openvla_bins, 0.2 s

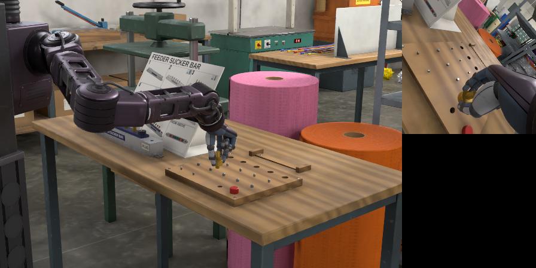R 41 65 1480, 0 96 27, 52 -23 82, 20, tips 13 23 104, 20 55 105, 5 55 105, -8 35 48, -18 34 43. Base. Camera 550, 0 -96 -27

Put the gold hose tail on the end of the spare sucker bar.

114 106 151 128 124 127 14 128 129 128 128 127 128 128 128 128 128 129 127 128 129 128 128 128 128
